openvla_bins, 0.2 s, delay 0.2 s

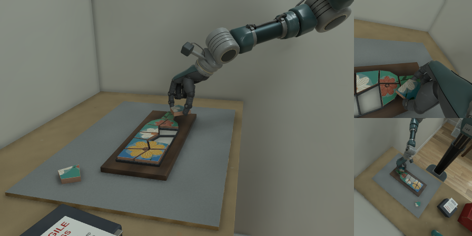R 4 -31 874, -19 96 21, -62 -28 73, 31, tips 16 14 124, 16 75 125, 6 45 63, -10 43 56, -22 42 51. Base. Camera 354, 0 -93 -36

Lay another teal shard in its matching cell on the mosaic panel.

119 143 95 129 179 147 41 128 128 128 128 128 128 128 128 128 128 128 128 128 128 128 128 128 128
